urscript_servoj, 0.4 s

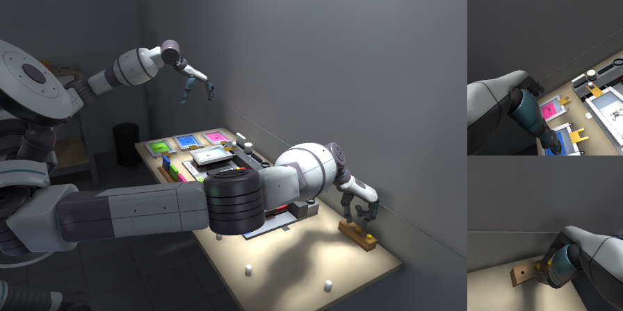R joints 139 37 -118 65 68 -68 82, 1000 -416 946, 5 -5 -100, 69 -72 7, 13, tips 22 35 154, 23 82 155, 9 54 93. L joints 126 63 -68 91 74 -81 27, 823 433 1124, 0 0 -100, -100 0 0, 119, tips 22 14 152, 30 -130 154, 6 -130 154. Torso joints 336. Base. Camera 189 -933 1616, 47 75 -46, 86 -51 4
servoj([2.4275, 0.6498, -2.0595, 1.1392, 1.1812, -1.1864, 1.4257]) # right
rq_move(227) # right
set_thumb([0.022, 0.035, 0.154]) # right
set_index([0.023, 0.082, 0.155]) # right
set_middle([0.009, 0.054, 0.093]) # right
servoj([2.1953, 1.0923, -1.1840, 1.5951, 1.2972, -1.4135, 0.4696]) # left
rq_move(0) # left
set_thumb([0.022, 0.014, 0.152]) # left
set_index([0.030, -0.130, 0.154]) # left
set_middle([0.006, -0.130, 0.154]) # left
set_torso([0.336])
set_base([0.000, 0.000, 0.0000])

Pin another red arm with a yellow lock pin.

servoj([2.3846, 0.6299, -2.0454, 1.0762, 1.1881, -1.1596, 1.3986]) # right
rq_move(228) # right
set_thumb([0.021, 0.035, 0.154]) # right
servoj([2.1957, 1.0934, -1.1835, 1.5969, 1.2974, -1.4139, 0.4702]) # left
